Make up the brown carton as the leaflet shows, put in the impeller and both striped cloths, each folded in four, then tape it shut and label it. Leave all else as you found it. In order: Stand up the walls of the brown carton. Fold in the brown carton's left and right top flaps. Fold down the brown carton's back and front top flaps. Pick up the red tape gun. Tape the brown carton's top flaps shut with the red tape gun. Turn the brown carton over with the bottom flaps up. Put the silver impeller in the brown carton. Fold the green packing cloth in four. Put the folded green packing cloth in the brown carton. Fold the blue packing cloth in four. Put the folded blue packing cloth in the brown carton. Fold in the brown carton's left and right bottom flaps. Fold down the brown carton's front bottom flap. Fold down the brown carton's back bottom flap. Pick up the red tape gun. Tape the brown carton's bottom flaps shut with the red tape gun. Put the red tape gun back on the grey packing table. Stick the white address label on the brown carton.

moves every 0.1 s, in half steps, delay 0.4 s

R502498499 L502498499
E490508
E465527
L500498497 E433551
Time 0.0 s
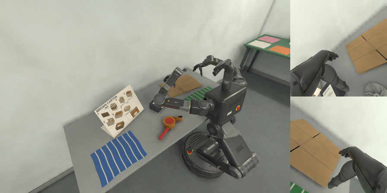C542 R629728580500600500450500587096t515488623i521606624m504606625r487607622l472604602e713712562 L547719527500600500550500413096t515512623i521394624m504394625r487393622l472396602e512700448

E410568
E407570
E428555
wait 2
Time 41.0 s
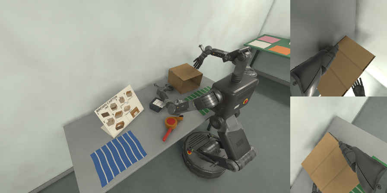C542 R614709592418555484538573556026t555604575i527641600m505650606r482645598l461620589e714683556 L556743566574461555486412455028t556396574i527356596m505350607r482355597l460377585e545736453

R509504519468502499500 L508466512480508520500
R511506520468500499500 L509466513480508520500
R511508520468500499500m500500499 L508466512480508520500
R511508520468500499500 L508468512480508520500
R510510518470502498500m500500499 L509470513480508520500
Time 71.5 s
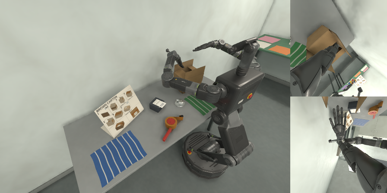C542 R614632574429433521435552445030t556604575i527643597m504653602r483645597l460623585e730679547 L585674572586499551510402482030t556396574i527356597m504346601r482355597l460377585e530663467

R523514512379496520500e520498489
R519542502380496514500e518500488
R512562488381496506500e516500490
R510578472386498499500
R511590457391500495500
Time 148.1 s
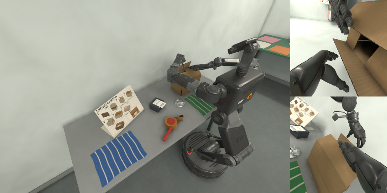C542 R619716555465593505414465537030t556604574i526643597m504655601r482645597l460623585e735687542 L576700591465571561413500450096t515512623i521394624m504394625r488393621l472396602e541662480

R484508458498514495500 L502502490502500501500
R491518481500510496500 L506506483
R495524496 L508510477500498500500
R495524498501504498500 L510510478
R492522503503504499500 L510508478500498500500
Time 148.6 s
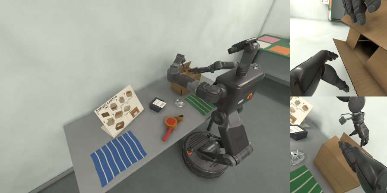C542 R614716540471595506421473555030t556604574i526643597m504655601r482645597l460623585e722695545 L576701591465571561413500450096t515512623i521394624m504394625r488393621l472396602e541662480

R489520506504506502500 L510506478
R488518508505506502500 L512508477i501500500
R490518508505506502500m500500499r500501499 L512508477
R488518508506506501500 L512508479e493500492
R486522507506508501500m499500500r500501499 L508508482i502500500e495498496
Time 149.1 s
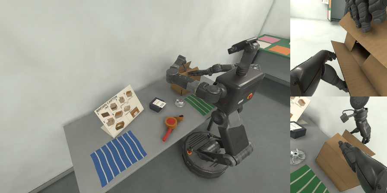C542 R613722538473596508424474559030t556604574i526643597m504655601r482645597l460623585e717699545 L578703587464571561414500449096t515512623i520394624m504394625r488393621l472396602e539663478

R487524505508510501500m499500499 L510510483e495502496
R487522505508510501500 L510510483e494502493
R492514503
Li503499500
R500502500m500501497
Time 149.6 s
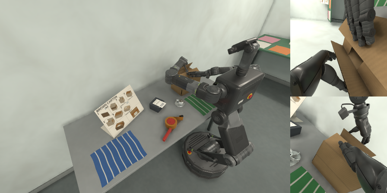C542 R610726540472595514428470562029t556604574i526643597m504654602r482647596l460623585e715704543 L580705583464571561414500449096t515512623i520394624m504394625r488393621l472396602e537663476

Rm500501496
Rm499502496 L502500496
R498500499m499502495
R496506498502502501500m499501496 L502502495
R496512500504504502500m499500499r500499502 L503504493
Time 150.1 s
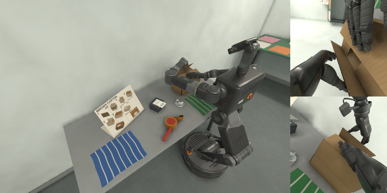C542 R608729542472594519431466564028t556604574i526643597m505652604r482647596l460623585e713707542 L581706581464571560414500449096t515512623i521394624m504394625r488393621l472396602e536663475

R495518502505504502500m499499501 L504506491
R495520502505504502500m499499503r500498502 L504506491
R495520502505502502500m499498503r499499501 L503506493i503500500
R495520502504502502500m499498503r499498501 L503506493
R497518501502502501500m499498503r499497503e499506497 L504506491497500501500
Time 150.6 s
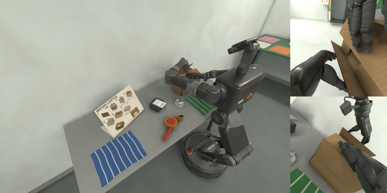C542 R607731542471594521432465564030t556604574i526643597m505655597r483647595l460623585e712708541 L582707581464571561414500449096t515512623i521394624m504394625r488393621l472396602e536664475

R498518499500502500500m499498503r500496504e501504498 L503508488496500500500
R500518500500500500500m499498504r500497503 L503508488496502498500
R500516500500500500500r500497503 L502510490495502498500
R500512500m500498502r500497504 L505512489489502495500i502498499
Rm500497503r500497504 L506514487484500493500
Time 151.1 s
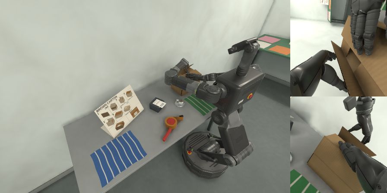C542 R606735543469592526434460564030t556604574i526643597m504655599r482646595l460623585e712712539 L583708579464571560414500449096t515512623i521395625m504394625r488393621l472396602e536664475

R501504498 L506514487480500491500
Ri501500501m500497504 L505514489480502491500i503497499
L504510491485502493500i504496499
Li505496499
hold
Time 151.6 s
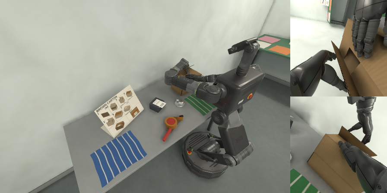C542 R606737543468591528435458563030t556604574i527644596m504654601r482645597l460623585e713712538 L584710577468577555414501449096t515512623i520396625m504394625r488393621l472396602e536664475

Li506497499
hold
L504508495494502499500
Ri499500500m500497503 L504514495487502494500i506498500
L504518495480502491500
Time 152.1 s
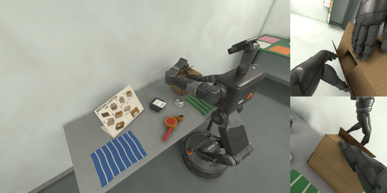C542 R606737543468590528435457563030t556604574i527644597m504654602r482645597l460623585e713713538 L584712576472583548414501448096t515512623i519394624m504394625r488393621l472396602e537664475

L503520497478502490500i506499500
L503520497476502489500
Ri500499499 L503520499476502489500
Ri500499499m501497503 L502518501476502489500
Ri500500498 L502520501476502489500i504500500
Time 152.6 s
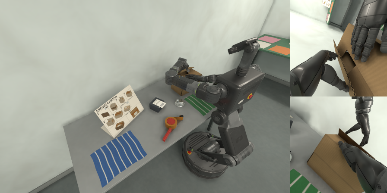C542 R606737543468590528435458563030t556604574i527644597m504653602r482645597l460623585e713713538 L585714575476588541414501448096t515512623i521393624m504394625r488393621l472396602e538665476

Ri500500498m501497504 L503518499480502491500
Ri500501497 L503518499485502493500i502501500
Ri500501496 L503516499
Ri500502495r500498503 L503514499494502499500
Ri500502496m500497503 L501512498i501501501
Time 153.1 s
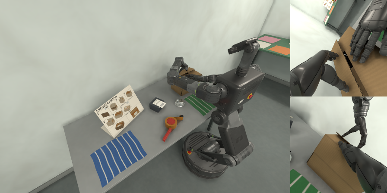C542 R606737543468590528435457563029t556604574i527643598m504653602r482644598l460623585e713713538 L585718575486596525414501448096t515512623i523393624m504394625r488393621l472396602e542669480

Ri500500501m500497503 Li501502501
Ri500498504r500499502 Lt501500500
Ri500498503r500498503 Lm500499500
Rr500496504 Li500501500
Rr500494506
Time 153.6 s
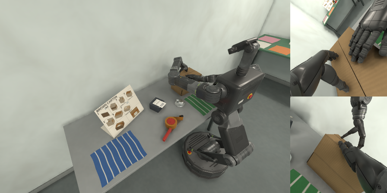C542 R606737543468590528435457563030t556604574i527645593m505653602r482645598l460623585e713713538 L585720575489597520414501449096t515512623i523394624m504394625r488393621l472396602e544671482

Rr500496504 Li500502500
Rr500499501 L501504498497500501500i500504501
Li500507502
Li499509503
Rm500497504r500498502 Li499511503
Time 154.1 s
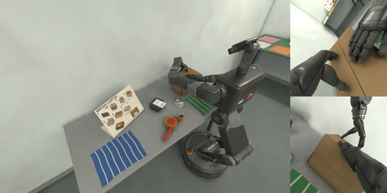C542 R606737543468591528435458563029t556604574i527644596m505653602r483644598l460623585e713712538 L585720575489597520414501449096t515513623i522393623m504394625r488393621l472396602e544671482

Li500511503
Ri500499501
R497502501
R495500502 Li501511503
R493498506i500499502m499496504 Li501512503
R493498506 Li501511502
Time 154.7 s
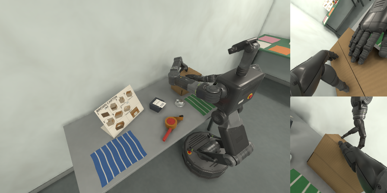C542 R606737543468591528435458563030t556604574i527644596m505654602r483645597l460623585e713712538 L586720575490598520414501449096t515513623i521397625m504393625r488393621l472396602e545671482

R491498511i500500501m499498502
R489500515i500500499m499498502
R488500521498498499500r499499501 Li502508502
R488500521i500502497
R489502524i500501498m500499501
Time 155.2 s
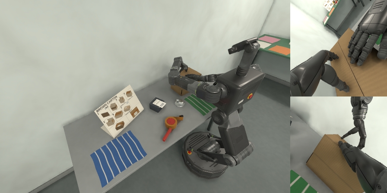C542 R605737545468591528435458563029t556604574i527643598m505652603r483644598l460623585e712712539 L586720575490597520414502449096t515512623i520400626m504393625r488393621l472396602e545671482

R489502524496498498500 Li502509502
R493504516i500502498 Li503509502
R496508509i500502497r501500500
R497512501m499500500
R497516501i500501498
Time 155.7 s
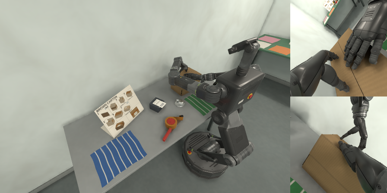C542 R603737550468591527434458562028t556604574i527642599m504652603r482644598l460623585e711711540 L586720575490597520414502449096t516512623i520400626m504393625r488393621l472396602e544671482

R498514499497500497500i500501497
Ri500501497r500499501 Li503507501
Ri500501497r500499502
Ri500501496m500498503 Li503507502
Ri500502496r500498503 Li502509502
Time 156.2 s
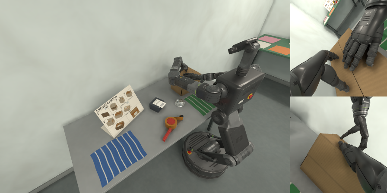C542 R602738552467590527434457562030t556604574i527644597m504654601r482645596l460623585e712711540 L586720575490597520414502449096t516512623i520401626m504393625r488393621l472396602e544671482

R498508499i500502494m500497504 Li502508502
Ri500499500m500496504r500497504 Li502507501
Ri500498503r500496504 Li503506501
Ri499495508r500495505 Li503505501
Ri500498504r500496504l500498502
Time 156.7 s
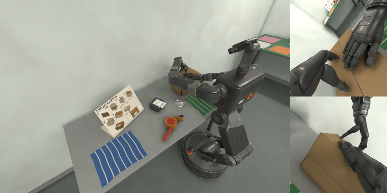C542 R602738552467590528434457561031t556604574i527646593m504655600r482646596l460624584e712711540 L586720575490597520414502449096t516512623i521402626m504393625r488393621l472396602e544671482

Rt500500501i500497504m500496504r500497503
Ri500499502 Li502507501
Ri500499502m500496504
Rt501500500m500496505l501499501 Li502507502
Rt500500499i500499501m500497504 Li502509502
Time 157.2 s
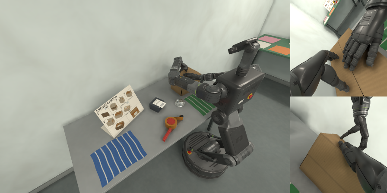C542 R602738552467590528434456561030t556604574i527644596m504654601r482645597l460623585e712711540 L585720575490597520414502449096t516512623i521401626m504393625r488393621l472396602e544671482

Rm500495506 Li502508502
Rt497501500m500496505l500498502 Li502506501
Rt494502501i500498502r500497504
Rt498501501m500495505 Li502505501
Rt501500500l501498502 Li501506501
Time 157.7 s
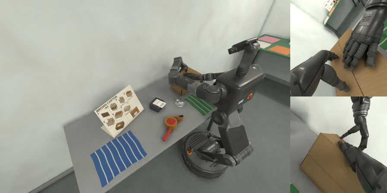C542 R602738552467590528434456561031t557603574i527644596m504654601r482645597l460623585e712711540 L586720575490597520414502449096t516512623i521401626m504393625r488393621l472396602e544671482

Ri500498502m500495505l501498503 Li501505501
Rr500497503
Rt501499500i500498502
Ri500498503l500499501 Li502506501
hold
Rm500495506
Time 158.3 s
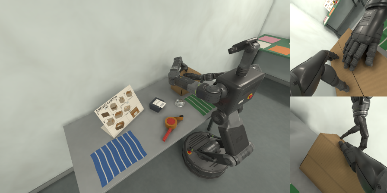C542 R602738552467590528434456561029t555604574i527644596m504653602r482645597l460622586e712711540 L586720575490597520414502449096t516512623i521401626m504393625r488393621l472396602e544671482

Ri500498502l500500501 Li502507502
Rt500501500i500499501
Rl501500500 Li502508502
Ri500498502r501497503l501498502
L497502497i502507501
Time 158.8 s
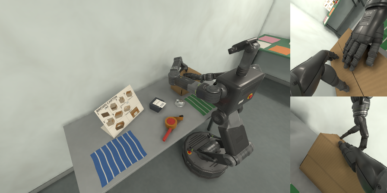C542 R602738552467590528434456561030t556603574i527644597m504653602r482645597l460622586e712711540 L586720575490597520414502449096t516512623i521401626m504393625r488393621l472396602e544671482

Rl500500499 L494488495e499484502
Rl500500499 L489472495e496474498
Rr500497504 L489458495i500506501
Rl500499501 L492452494i499493499
Rm500495505 L492452494i499489498
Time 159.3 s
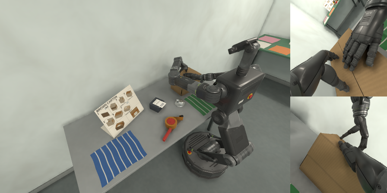C542 R602738552466590528434456561029t556604574i527643597m504653602r483645597l461622586e712711540 L586720575490597520414502449096t516512623i521402626m504393625r488393621l472396602e544671482

L484458482500496500500t499498501i499489498m500502500r500502500l500501501
Ri499498503r500497503 L465474451497482497500
L447488419494470493500t500497501i499500500m500504500r500504500l500503502
L434494402493462490500i500501500e418482404
Ri500499501l499499502 L435492401493462490500t500496501i500502500m500504500r500504500e427478399
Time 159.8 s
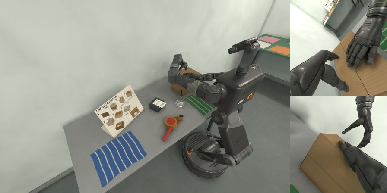C542 R602738552466590528434456561029t556604574i527644596m504653602r482645597l460622585e712711540 L584711574489598519414500449096t516512623i522402626m504393625r488393621l472396602e543666481

Ri500499501 L437492401492462490500t500493502m500501500l501501501e438480400
Rl500500501 L439494402492462490500t500499500i500496499m500501500e446488397
Ri500498502e497494507 L438494404492462490500t500499499i500497498m500503500r500502500l500502501e454490394
Rr501496504 L436494403492462490500t500498499i500498499m500505500r500504500e461492392
Rm501495506l500497503 L436494403492462490500i500503499e470492392
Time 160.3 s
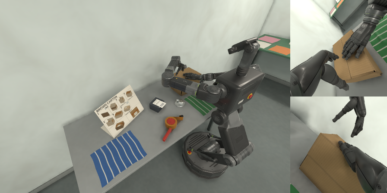C542 R601738552466590528434456561029t556604574i526644597m504653602r482645597l460622585e712711540 L572708556490599513428502431094t515508624i521401626m504398625r488398621l472399604e528661464

Ri500498502 L437496401491462491500t500496500i500504500m500504500r500504500l500501501
Rl500498502 L439494402493462492500i500504500
Rr501496504l500501499 L443498402493464492500t500491501i500503501m500503500r500503500l501504502
L448510400495466496500t500499500i500501500m500501500l500501501
Ri501498502l500501498 L456520397496466498500t500498500m500501500r500502500l500503501
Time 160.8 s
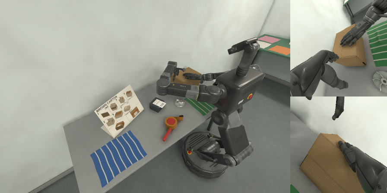C542 R601738552466590528434456561029t556604574i526644597m504653602r482645597l460623586e712711540 L557706532496600505454502411086t515503624i521402626m504403625r488403621l472401605e517659438

Rm501496504r501497504l500499500 L460526394498468499500t500492500i500504500m500503500
Rl500500499 L462524393500468500500t500499500i500502500r500502500
Rl501500500 L462524395500468500500t500498500m500502500
Ri500497503l500501500 L462524393498466499500t499503499i500502499m500502500r500502500l499498499
Rl500500501 L462524395498466499500
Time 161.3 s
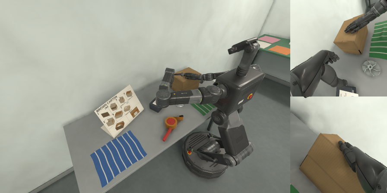C542 R601738552466590528434456561029t556604574i526644596m504653602r482644598l460623585e712710540 L543708507500600501483501401077t515498625i521406626m504406625r488406621l473406607e515661409

Ri500497504l500499501 L462524395497468501500t500501500m500502500r500502500l499499500e566514387
Re497502503 L462526395497468501500i500501500e574516395
L461526397498468499500t500498500i500502500m500502500r500502500e580514400
L461524397500466500500e588508406
L461524397500468500500t500499500i500502500r500502500l500501500e592508417
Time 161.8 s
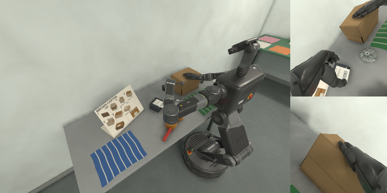C542 R601738552466590528434456562029t556604574i527644596m504653602r482645597l460624584e712710540 L534714481501600501511501401070t515495624i521410625m504410625r488409621l473411609e525665379

L463524398497468501500t500499500m500501500e593508425
L468522411498472499500m500501500
L480512447
Ri501497503 L492504483500494500500
hold
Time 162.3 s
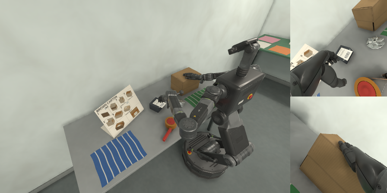C542 R601738551467590528434456562029t556604574i527644597m504653602r482645598l460623585e712711540 L524720455500600501538501408067t515494624i521412625m504412625r488411621l472410609e545668355

hold
Rm501496505
hold
L500498504
Rm501497503r501497503 L500498509
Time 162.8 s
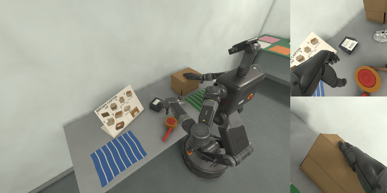C542 R602738551467590528434456562029t556604574i527643597m504653602r482645598l460623585e712711540 L520723442500600501550501413066t515494624i521413625m504413625r488412621l472411609e556668348

Rm501496504
L501500507
hold
Ri500497504
hold
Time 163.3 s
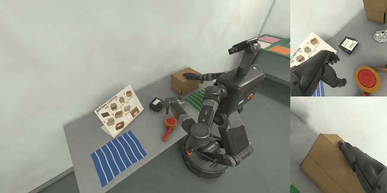C542 R602738551466590528435456562029t556604574i527643597m504653602r482645598l460623585e712711540 L520723443500600501549501413066t515494624i521413625m504413625r488412621l472411609e556668348

L501504498498496499500t500498500i500501500r499502500l500501500
Ri501498502 L509524480498488499500t500494500i500504500m500501500
L515542461500482500500t500497500i500503500m500503500r500503500l500503500
L519552452500478500500t500493500i500505500e560512470
Ri500497503 L519554452500476500500t500500501i501501500m500501500
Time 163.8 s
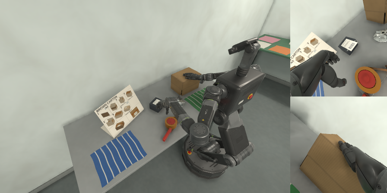C542 R602738551466590528435456562029t556604574i527644597m504653602r482645597l460623585e712711540 L520723443500600501550501413066t515493624i521413625m504413625r488412621l472411609e556668348

L519554452500476500500t500498500i500502500m500501500r500502500l500501500
L519554452500476500500t500493499i500504500m500503500r500503500l500503500e555506481
L519554452500476500500t500499499i500501500e549494483
Rr501497504 L519554452497476501500t500495500i500504500r500503500l500503500e539488487
L518554449497476501500t500502500i500500501m500503500l500501500e537490490
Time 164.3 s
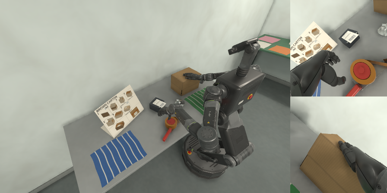C542 R602738551466590528434456562029t556604574i527644597m504654602r482645597l460623585e711711540 L524734433500600501563500422056t515488625i521418625m504415625r488415621l472414609e565670343

L517548457500478500500e534498493
Rr501497503 L510530474i500499500e522496495
Rr501498503
Rr501497503
Rr501497503 L500498504
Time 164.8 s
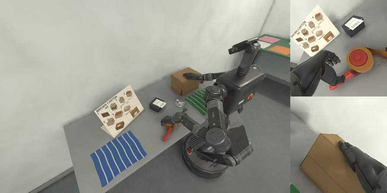C542 R602738551466590528434456562029t556604574i527643597m504653602r482645597l460623585e712710540 L528748421500600500577500437049t515484624i521421626m504419625r488420621l472418609e577669340

Rr501498502 Lt500499500i500501500m500501500l500502500
Rr501497503 L505518509t500496500i500502500r500502500e492512503
L509544515t500500501i500501500r500500501e477526507
Re499502502 L509556515t500498500i500501500r500503500l500502500e471530511
L506550511t501488498i500507499m500504499r500504500l500504500e474522510
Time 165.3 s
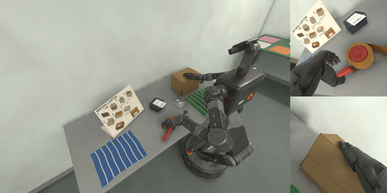C542 R602738551467590528434456562029t556604574i527643597m504653602r483645597l460623585e711711540 L529750418500600501580500440050t515485624i521420625m504420625r488420621l472418609e579669339

L504540506t500497500i500503500m500503500r500503500e479514508
L504536506t500494500i500504500r500502500e476510509
L504528506t499504501i500499501m500501501l501500500e482508505
Lm500502500
Rr500497504 Li500499500
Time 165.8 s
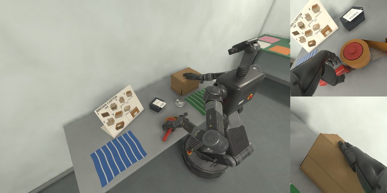C542 R602738551467590528434456562029t556604574i527643597m504653602r483645597l460623585e711711540 L531760420500600501580500440038t516478623i521426625m504423625r488423621l472422609e574674341

hold
Rr500496504
Rr500497503 L499498502t500496500i500505500m500504500r500504500l500504500
Rm501495505r501497504 Lt500495500m500505500r500505500l500505500
Ri500497504 Lt500495500i500505500m500505500r500505500l500505500
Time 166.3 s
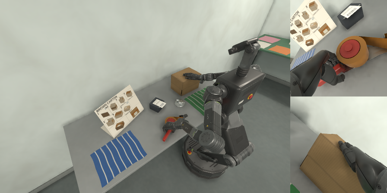C542 R602738551466590528434456562029t556604574i527643597m504654602r482645597l460623585e711711540 L531765421500600501580500440040t515480624i521425626m504426625r488425621l473423609e571675342

Rr501497503 Lt500496500i500505500m500505500r500505500l500505500
Rr501493506 Lt500496500i500505500m500505500r500505500l500505500
Ri500498502r500496503 Lt500496500i500505500m500505500r500505500l500505500
Ri500497503r500497502 Lt500496500i500506500m500505500r500505500l500505500
Ri500498502r500498501 Lt500496500i500501500m500505500r500505500l500504500
Rr500498501 Lt500498500m500502500r500505500l500504500
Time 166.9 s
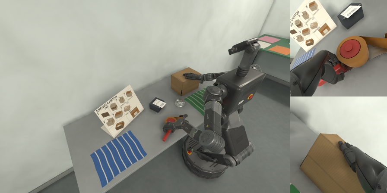C542 R602738551466590528434456562029t556604574i527643597m504653602r483645598l460623585e711711540 L531765421500600501580500440028t515475624i521432625m504432625r488431621l473429609e571675342

Ri501499501r500498500 Lt501490497i500506498m500502499r500505500l500505500
Lt502477492i500514496m500505497r500503499
Rr500498499 Lt504467485i499519493m500509496r500505498
Rr500497501 Lt504467485r500506498
Lt503467485i499519493m500509496r501505498l500502500
